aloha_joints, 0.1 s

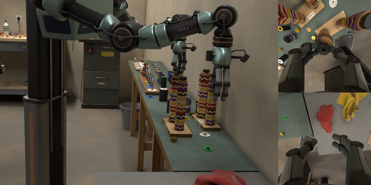R joints 62 -5 48 -2 -110 70, 675 -193 326, 0 0 -100, 40 -92 0, 40, tips 0 -29 145, 12 28 147, -12 28 147. L joints 0 55 125 59 -109 111, 380 372 274, 0 0 -100, -14 -99 0, 25, tips 0 21 145, 12 -22 146, -12 -21 146. Torso joints 854. Base. Camera 867 -1318 594, -36 90 -24, 92 38 5
[0.003, 0.951, 2.182, 1.038, -1.909, 1.943, 0.20, 0.000, 0.021, 0.145, 0.012, -0.022, 0.146, -0.012, -0.021, 0.146, 1.082, -0.080, 0.843, -0.040, -1.923, 1.219, 0.32, 0.000, -0.029, 0.145, 0.012, 0.028, 0.147, -0.012, 0.028, 0.147, 0.854, 0.000, 0.000, 0.000]

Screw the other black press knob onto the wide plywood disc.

[-0.003, 0.960, 2.180, 1.046, -1.897, 1.444, 0.08, 0.000, 0.010, 0.141, 0.012, -0.014, 0.144, -0.012, -0.013, 0.144, 1.084, -0.080, 0.837, -0.040, -1.920, 1.219, 0.32, 0.000, -0.028, 0.146, 0.012, 0.028, 0.147, -0.012, 0.029, 0.146, 0.854, 0.000, 0.000, 0.000]
